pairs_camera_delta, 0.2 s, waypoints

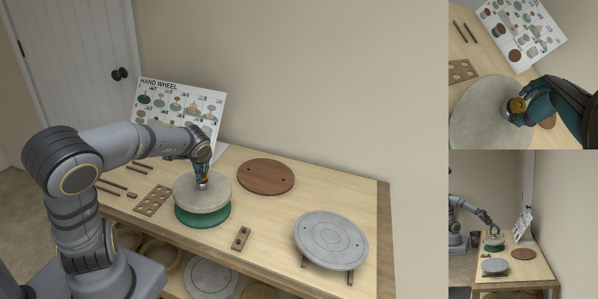R -71 78 881, -2 84 55, 17 -54 83, 40, tips 12 13 105, 18 66 105, 3 66 105. Base. Camera 701, 2 -84 -55

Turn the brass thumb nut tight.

position x=+1 y=-1 z=+0 rotation rx=+0.5 ry=-27.2 rz=-18.0 grip=+1 thumb thumb_x=+0 thumb_y=+1 thumb_z=+0 middle middle_x=+0 middle_y=+1 middle_z=+0 | base forward=+0 left=+0 turn_left=+0.0
